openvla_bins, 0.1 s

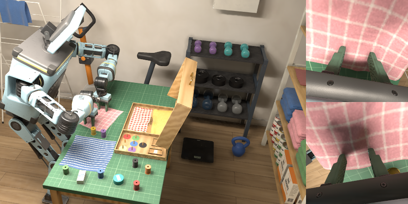R -403 135 1987, -4 81 58, 93 24 -27, 45. L -338 45 2121, -4 82 58, -94 -24 26, 46. Base. Camera 1280, 4 -82 -57

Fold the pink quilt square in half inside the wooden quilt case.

128 128 128 128 128 128 89 128 128 128 128 128 128 88 128 128 128
